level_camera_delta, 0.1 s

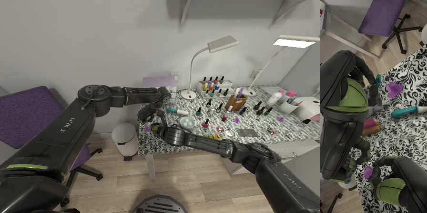R -64 502 340, -81 57 12, 40 39 83, 0, tips 33 78 95, 29 110 121, 5 40 64, -10 37 59, -22 37 55. L -87 515 410, 2 99 -13, 99 0 12, 0, tips 18 -36 105, 19 -53 107, 7 -44 65, -10 -42 58, -22 -41 53. Base. Head 7 42. Camera 1330, 0 68 74, 100 0 0

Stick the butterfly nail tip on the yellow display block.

R499500500500500500500t500500500i500500500m500500500r500500500l500500500 L499500500500500500501t500497500i500503499m500500499r500500500l501500499 B495491474 E499500
